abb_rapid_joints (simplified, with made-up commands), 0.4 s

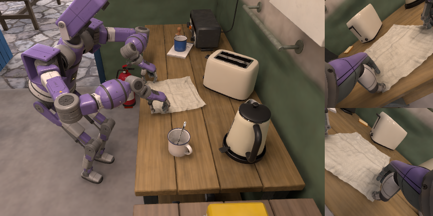R joints 116 44 -86 102 69 -55 27, 586 -80 889, 3 2 -100, 81 59 4, 36, tips 15 21 124, 21 73 125, 4 72 125, -13 73 122. L joints 106 45 -76 134 46 -109 100, 457 136 888, -1 0 -100, -93 -37 1, 20, tips 15 -22 124, 16 -71 125, 6 -43 75, -10 -40 66. Torso joints 340. Camera 905 -933 1691, -25 71 -66, 95 32 -2
T_ROB_R: MoveAbsJ [116.3,43.5,-86.2,101.5,68.6,-54.6,27.4], v10, fine, tool0;
T_ROB_R: g_MoveTo 36.0;
T_ROB_R: Set_thumb [15.5,21.3,124.0];
T_ROB_R: Set_index [21.1,72.6,125.3];
T_ROB_R: Set_middle [3.8,72.1,124.9];
T_ROB_R: Set_ring [-12.7,72.9,121.6];
T_ROB_L: MoveAbsJ [105.7,45.3,-76.5,134.5,46.1,-108.9,99.8], v10, fine, tool0;
T_ROB_L: g_MoveTo 20.3;
T_ROB_L: Set_thumb [15.2,-22.1,124.3];
T_ROB_L: Set_index [15.6,-71.5,125.5];
T_ROB_L: Set_middle [5.8,-43.2,74.6];
T_ROB_L: Set_ring [-10.1,-40.1,65.8];
Set_torso [340.3];

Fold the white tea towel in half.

T_ROB_R: MoveAbsJ [115.2,43.3,-86.7,101.0,67.6,-53.5,27.5], v30, fine, tool0;
T_ROB_R: Set_thumb [15.4,21.4,124.0];
T_ROB_R: Set_middle [3.6,72.6,124.7];
T_ROB_R: Set_ring [-12.7,73.1,121.7];
T_ROB_L: MoveAbsJ [105.6,46.2,-78.9,134.7,44.8,-107.1,100.6], v30, fine, tool0;
T_ROB_L: g_MoveTo 20.2;
T_ROB_L: Set_thumb [15.3,-21.9,124.3];
T_ROB_L: Set_index [15.5,-71.6,125.5];
T_ROB_L: Set_middle [5.7,-43.2,74.8];
T_ROB_L: Set_ring [-10.1,-40.1,65.9];
